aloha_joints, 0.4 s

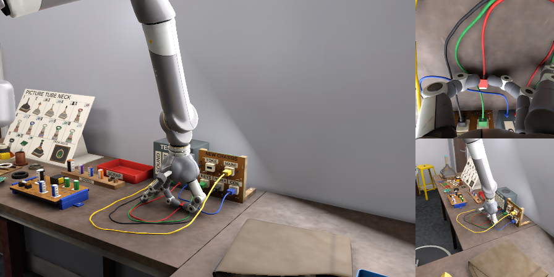R joints 15 64 8 98 -17 15 -102, 611 -65 4, 11 5 -99, -16 99 3, 13, tips 0 -21 157, 30 119 162, 0 15 159, -30 119 162. Torso joints 877. Base. Camera -124 -789 465, 74 63 -23, 66 -75 3
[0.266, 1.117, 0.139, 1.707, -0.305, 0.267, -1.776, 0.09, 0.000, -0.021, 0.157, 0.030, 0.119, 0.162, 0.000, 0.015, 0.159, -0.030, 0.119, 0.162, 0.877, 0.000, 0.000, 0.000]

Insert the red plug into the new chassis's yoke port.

[0.268, 1.120, 0.143, 1.706, -0.304, 0.268, -1.777, 0.00, 0.000, -0.002, 0.147, 0.030, 0.109, 0.169, 0.000, -0.012, 0.140, -0.030, 0.106, 0.171, 0.877, 0.000, 0.000, 0.000]
